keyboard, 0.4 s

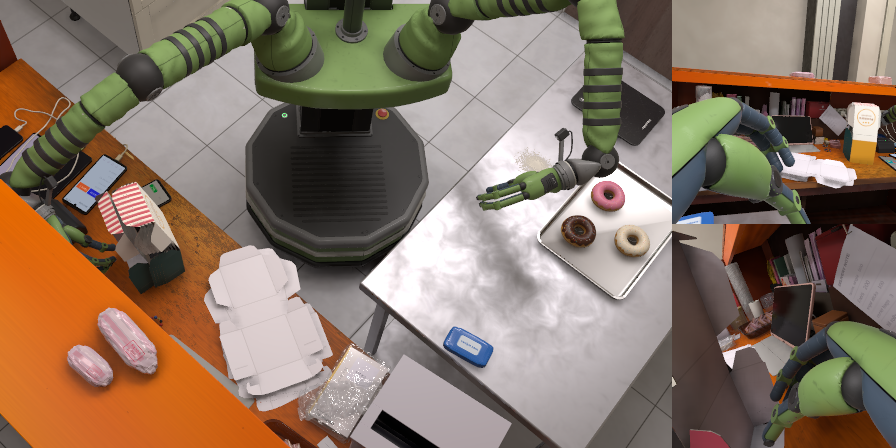R -404 1669 808, 82 58 0, 12 -17 -98, 23, tips 15 22 147, 23 60 144, 6 60 144. L 441 1522 908, -76 64 9, 49 48 73, 50, tips 15 -9 146, 23 -74 144, 6 -74 144. Camera 1765, 6 88 47, 100 -7 0

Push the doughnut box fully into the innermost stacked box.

R> d49 w4 i1 q1 l1
